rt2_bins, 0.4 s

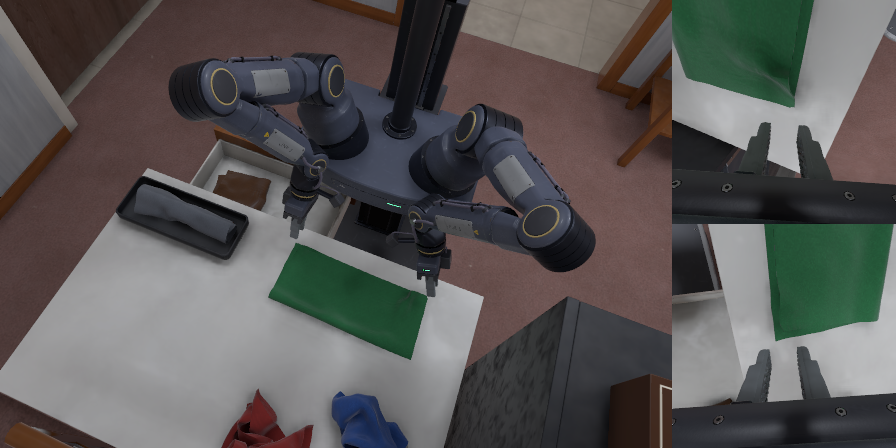R 297 -149 860, 34 0 -94, 94 -2 34, 26. L 312 213 853, 32 33 -89, -94 -1 -34, 26. Base. Camera 800 98 1940, -45 -13 -88, -36 93 5

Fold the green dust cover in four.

0 129 125 155 132 158 104 175 127 138 156 101 157 138 176 128 128 128
